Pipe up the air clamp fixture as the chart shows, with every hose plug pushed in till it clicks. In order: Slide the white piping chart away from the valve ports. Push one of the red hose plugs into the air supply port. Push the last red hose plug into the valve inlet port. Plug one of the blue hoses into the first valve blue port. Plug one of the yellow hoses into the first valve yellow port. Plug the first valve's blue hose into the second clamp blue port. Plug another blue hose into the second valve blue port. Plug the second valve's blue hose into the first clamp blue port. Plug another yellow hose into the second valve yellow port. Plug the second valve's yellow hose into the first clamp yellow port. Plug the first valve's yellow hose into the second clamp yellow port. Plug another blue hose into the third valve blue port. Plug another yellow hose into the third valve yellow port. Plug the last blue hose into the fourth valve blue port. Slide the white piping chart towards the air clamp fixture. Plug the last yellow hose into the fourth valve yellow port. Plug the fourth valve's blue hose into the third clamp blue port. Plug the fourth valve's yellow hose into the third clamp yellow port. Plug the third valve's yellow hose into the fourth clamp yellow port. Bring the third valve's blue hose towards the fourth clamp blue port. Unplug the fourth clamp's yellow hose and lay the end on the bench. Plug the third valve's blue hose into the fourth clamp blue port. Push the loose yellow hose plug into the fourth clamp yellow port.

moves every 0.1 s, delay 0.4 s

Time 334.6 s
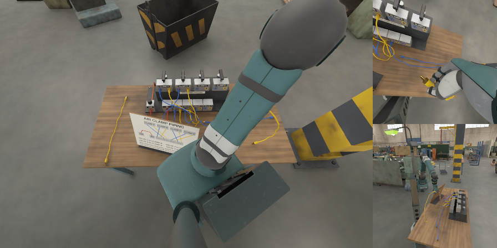C564 R581644352469580448540561569008t515535624i521560625m504556625e542534304 E470563

R463550514500512500500
R463551514500513500500
R465551514500514500500
R466552515500516500500
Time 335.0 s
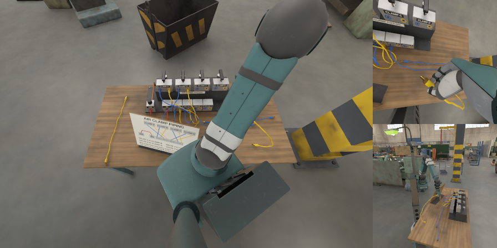C564 R566665357462580454551560562008t515535624i521560625m504556625e544539316 E470563

R469553518500519500500
R472554520500523500500
R477554523499527499500
R479554524498530499500
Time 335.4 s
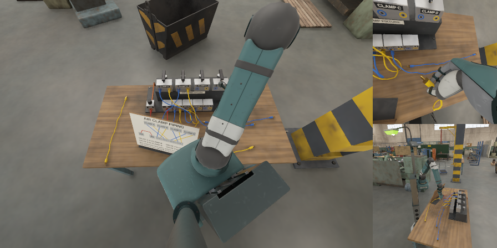C564 R550687363453579461561561550008t515535624i521560625m504556625e544550333 E470563

R481554524498531499500
R482551524499528499500
R484542524502518498500
R486531523504509499500
